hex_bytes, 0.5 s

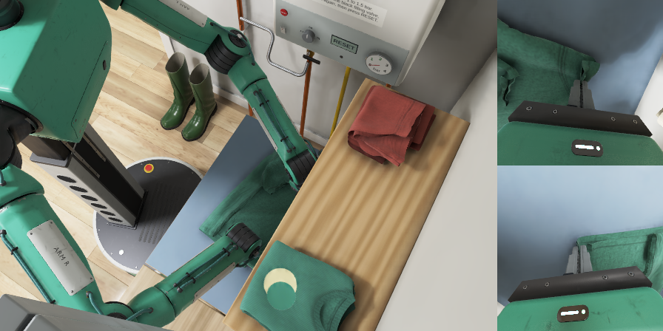R -71 1223 244, 3 100 -2, -77 3 63, 3. L 125 1205 400, 23 96 -17, 71 -28 -64, 3. Base. Camera 2142, -6 91 40, 100 6 0

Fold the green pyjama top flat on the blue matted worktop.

80086D74A9A2805804FCC7ED72E5AF6E58A7651FFF800800800
